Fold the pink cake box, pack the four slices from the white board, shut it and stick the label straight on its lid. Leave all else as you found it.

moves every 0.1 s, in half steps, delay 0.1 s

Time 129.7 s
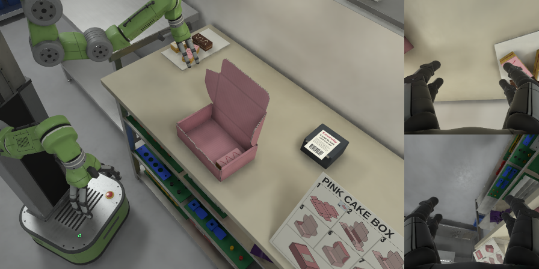C552 R430727376522597489545500589120t518432647i518568647m482568647r482432647e352703406 L492736550528596497465514593113t518565647i518436647m482436646r482564646e412703520

L532498639507462510500
L533498641506462513500
L531498635505464516500
L529496624505468516500
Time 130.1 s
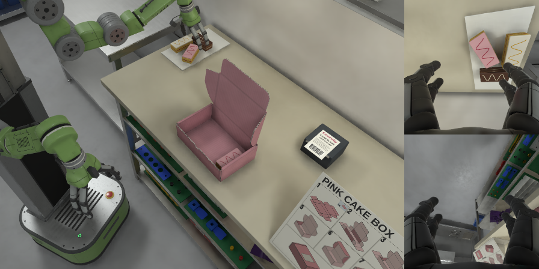C552 R430727376522597489545500589120t518432647i518568647m482568647r482432647e352703406 L499737578519598506441507581113t518565647i518436647m482436646r482564646e426692535

L524496609504472514500
L513494568504482507500
hold
hold
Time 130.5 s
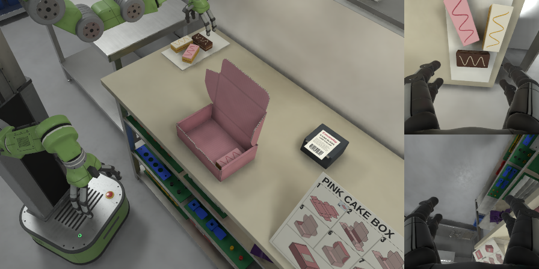C552 R430727376522597489545500589120t518432647i518568647m482568647r482432647e352703406 L503736597509599509429500570113t518565647i518436647m482436646r482564646e435681545

hold
hold
hold
L499500503
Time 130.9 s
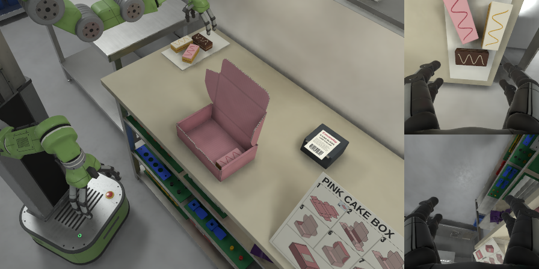C552 R429727376522597489545500589120t518432647i518568647m482568647r482432647e352703406 L503736596510599510429500570113t518565647i518436647m482436646r482564646e435681544

L498500501
hold
L496498498
hold
